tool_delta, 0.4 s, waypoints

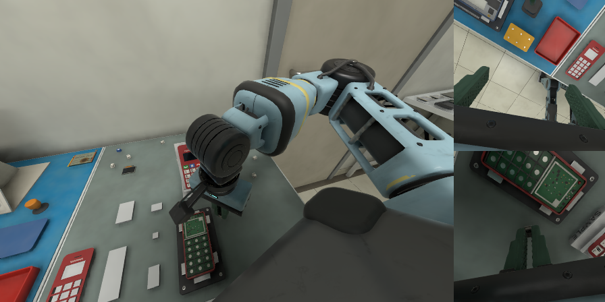R -12 350 165, 0 100 0, -89 0 45, 9. L -454 192 -69, 0 100 0, 82 0 57, 110. Base. Head -35 43. Camera 405, 0 68 73, 100 0 0

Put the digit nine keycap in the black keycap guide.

R539497500500501549499 L500500500500500500500 B500500500
